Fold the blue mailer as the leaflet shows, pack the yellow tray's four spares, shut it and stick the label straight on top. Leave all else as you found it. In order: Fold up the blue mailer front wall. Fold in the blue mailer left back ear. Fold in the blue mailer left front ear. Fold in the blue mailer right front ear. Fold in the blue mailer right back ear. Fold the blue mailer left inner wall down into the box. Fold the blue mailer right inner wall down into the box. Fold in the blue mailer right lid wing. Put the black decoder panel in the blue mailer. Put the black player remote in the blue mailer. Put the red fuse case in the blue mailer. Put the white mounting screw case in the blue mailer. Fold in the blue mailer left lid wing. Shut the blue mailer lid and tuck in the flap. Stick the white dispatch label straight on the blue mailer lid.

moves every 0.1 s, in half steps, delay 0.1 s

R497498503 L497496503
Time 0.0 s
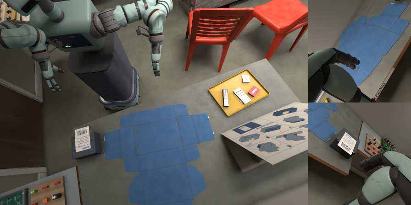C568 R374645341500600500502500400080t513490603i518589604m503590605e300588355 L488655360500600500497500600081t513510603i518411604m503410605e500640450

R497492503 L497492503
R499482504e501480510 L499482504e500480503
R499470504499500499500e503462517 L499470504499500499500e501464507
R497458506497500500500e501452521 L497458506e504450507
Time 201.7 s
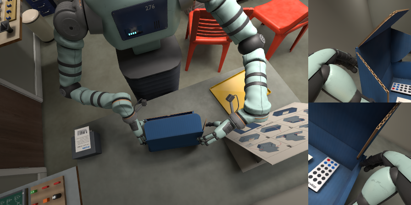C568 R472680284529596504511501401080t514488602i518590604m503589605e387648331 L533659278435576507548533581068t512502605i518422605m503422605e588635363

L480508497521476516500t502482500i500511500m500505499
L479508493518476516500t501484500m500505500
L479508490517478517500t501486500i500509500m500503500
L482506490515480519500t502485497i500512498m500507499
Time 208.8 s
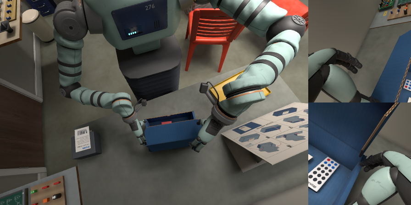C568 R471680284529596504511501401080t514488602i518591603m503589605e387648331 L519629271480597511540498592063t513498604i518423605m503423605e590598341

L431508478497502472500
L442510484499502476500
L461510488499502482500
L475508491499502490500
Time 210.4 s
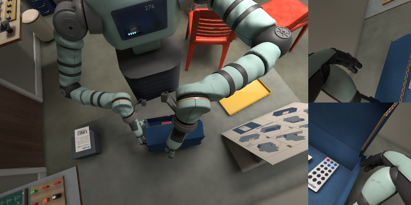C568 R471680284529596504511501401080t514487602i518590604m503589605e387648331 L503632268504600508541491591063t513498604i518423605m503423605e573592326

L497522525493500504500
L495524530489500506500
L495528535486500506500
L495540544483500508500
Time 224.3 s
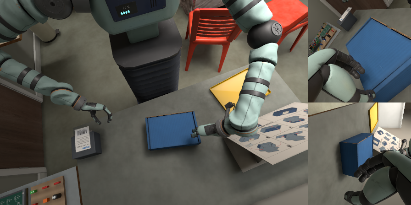C568 R425662295514575436595507529029t513518604i517560605m504560605e348579341 L533667279500600500599500514033t513483604i518438605m503438605e579603346

R469508511484480527500
R469508511484480527500
R469508511484480527500
R466510511484480527500
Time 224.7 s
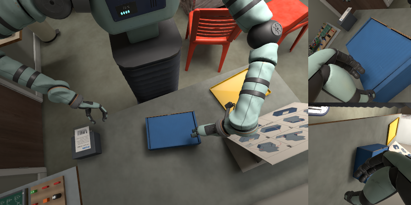C568 R417664296511569429586529541029t513518604i517560605m504560605e348574340 L533667279500600500599500514033t513483604i518438605m503438605e579603346

R466510511486480525500
R467508512486480525500
R467508512484480527500
R467510512484480527500
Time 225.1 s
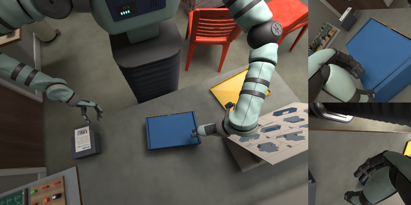C568 R410666298510562422571550549029t513518604i517560605m504560605e348571340 L533667279500600500599500514033t513483604i518438605m503438605e579603346

R467510512484480527500
R467508510483480525500
R467508510483482525500
R466510511484482527500
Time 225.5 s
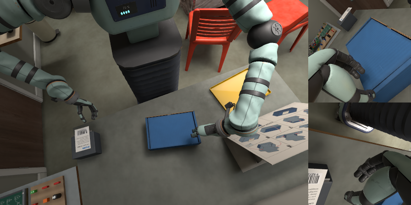C568 R402669300511554416551569551029t513518604i517560605m504560605e347570342 L533667279500600500599500514033t513483604i518438605m503438605e579603346

R466510511484480527500
R466508511484480527500
R466508511484480527500
R466508511484480524500
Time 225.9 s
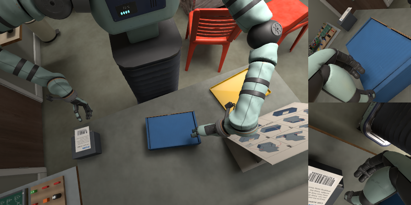C568 R394671302514546412528583548029t513518604i517560605m504560605e347570344 L533667279500600500599500514033t513483604i518438605m503438605e579603346

R466510511484482524500
R467510510484482527500
R470508510486482525500
R473506510487484521500
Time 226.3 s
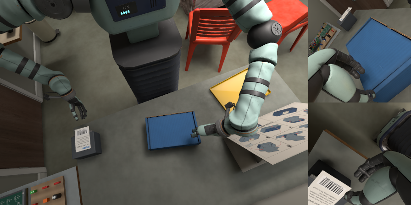C568 R387674303520539410504592540029t513518604i517560605m504560605e346572346 L533667279500600500599500514033t513483604i518438605m503438605e579603346

R479504507490488515500
R487500504493492510500
R496498504
R500498503499500501500
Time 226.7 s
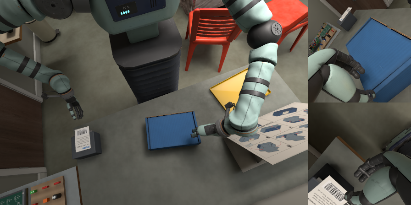C568 R383675304524535409492594534029t513518604i517560605m504560605e346573347 L533667279500600500599500514033t513483604i518438605m503438605e579603346

hold
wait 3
R501496504 L503496503
R501494504
L503496503
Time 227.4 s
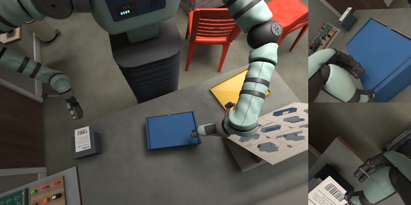C568 R383675304523534409492594533029t513518604i517560605m504560605e346573347 L533667279500600500599500514033t513483604i518438605m503438605e579603346

hold
hold
R503504497t500503500i500498500m500498500
R507510490t500502500i500499500m500499500
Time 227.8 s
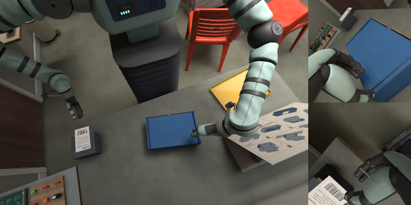C568 R383675304523534409492594533029t513518604i517560605m504560605e346573347 L534667279500600500599500514033t513483604i518438605m503438605e579603346

R511518480t500506499i500497500m500499500
R513524470t500503500i500497500m500497500
R516524465t500503500i500498500m500499500
R514518463t500500501m500499500
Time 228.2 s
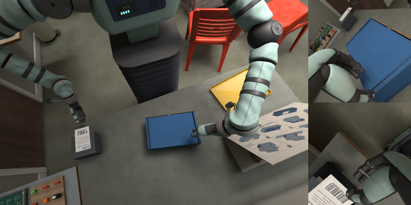C568 R386680299523534409492594533021t513523604i517557605m504557605e347578345 L534667279500600500599500514033t513483604i518438605m503438605e579603346

R512510469t500501500i500499500
R507504476t500506498i500496499m500498499
R506500483t500499500i500499500m500499500
R504498490i500501500
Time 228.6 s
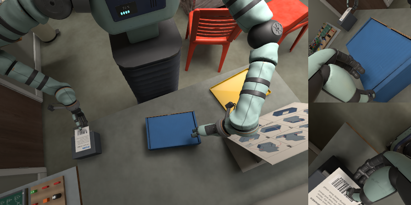C568 R387683292523534409492594533017t513526604i517554605m504556605e349583341 L534667279500600500599500514033t513483604i518438605m503438605e579603346

hold
R501496501
R501496501t500503500i500499500m500498500
Rt500505500i500497500m500496500
Rt500505500m500496500
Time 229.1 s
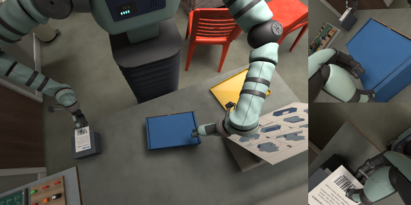C568 R388683290523535409492594533019t513524605i517555605m504555605e349583341 L534667279500600500599500514033t513483604i518438605m503438605e579603346

Rt500505500i500496500m500496500
Rt500505500i500496500m500496500
Rt500505500i500496500m500496500
Rt500505500i500496500m500495500
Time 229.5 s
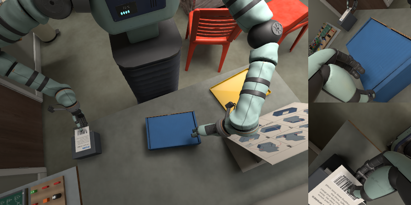C568 R388683290523534409492594533008t513530605i517551605m504550605e349583341 L534667279500600500599500514033t513483604i518438605m503438605e579603346

Rt500505500i500496500m500495500
Ri500496500m500495500
Rt500500499i500496500m500495500
Rt500499499i500496500
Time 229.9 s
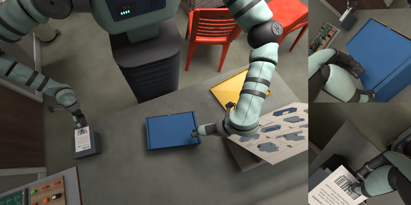C568 R388683291523534409492594533000t513533605i517546605m504545605e349583341 L534667279500600500599500514033t513483604i518438605m503438605e579603346

Rt500503499i500498500m500500499
Rt500509498i500498499m500500499
Rt501512497i500497498m500499499
Rm500497499
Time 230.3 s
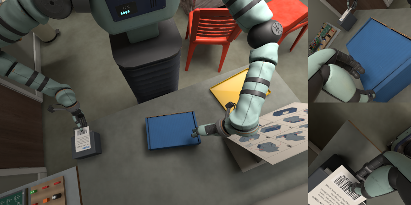C568 R388683290523534409491594533000t513534605i517544605m504544605e349583341 L534667279500600500599500514033t513483604i518438605m503438605e579603346

R500496503t501509497
R500492503
R500482506
R498466513
R498452521
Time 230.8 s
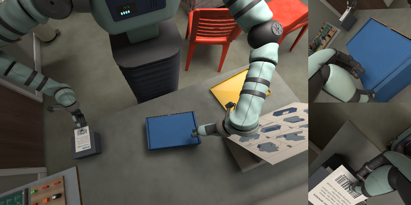C568 R388681290523534409491594533000t513535604i518545605m503545606e349582341 L534667279500600500599500514033t513483604i518438605m503438605e579603346

R503442525
R511438528
R532446522500500500500
R555460513500502500500
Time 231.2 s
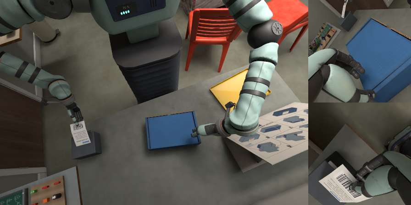C568 R388669296523535409491594534000t513535604i518545605m503544605e347571343 L534667280500600500599500514033t513483604i518438605m503438605e579603346

R578476505 L501498501
R593488498501502501500
R600492497503502500500e529566455
R600492497501502499500e536568451
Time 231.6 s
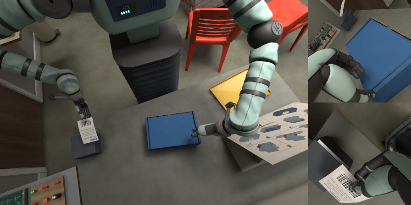C568 R404664297521536409491593535000t513535604i518545605m503544605e349576339 L534667279500600500599500514033t513483604i518438605m503438605e579603346

R599492495501502499500
R599492498503502500500
R599490498501502501500
R599490495501504501500
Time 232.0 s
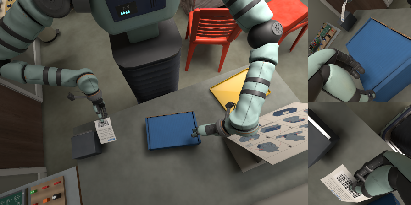C568 R426663295520537409492593537000t513535604i518545605m503544605e358592328 L534667279500600500599500514033t513483604i518438605m503438605e579603346

R599492495
R598492497501502499500
R598492497503502500500
R598492497501502501500
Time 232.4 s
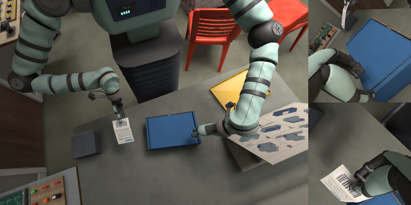C568 R448662294518539409493592538000t513535604i518545605m503544605e375608319 L534667279500600500599500514033t513483604i518438605m503438605e579603346

R593492498500502500500
R588494498501502499500
R578496499503502500500
R568496501503502500500t500507498m500496498
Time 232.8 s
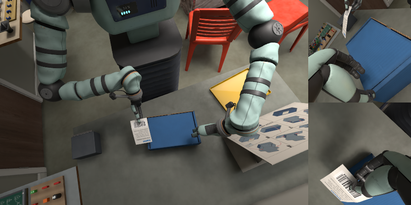C568 R469661293516540410493592539000t513535604i518545605m503544605e396617314 L534667279500600500599500514033t513483604i518438605m503438605e579603346

R559500503
R551502503500502500500
R548502503
R549502505501500499500
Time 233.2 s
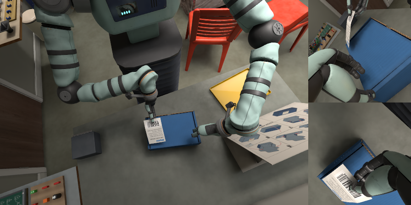C568 R483661293514541410493591541000t513535605i518545605m503543605e411620313 L534667279500600500599500514033t513483604i518438605m503438605e579603346

R549502505501500499500
R548502503
R545502503501502499500
R540502503
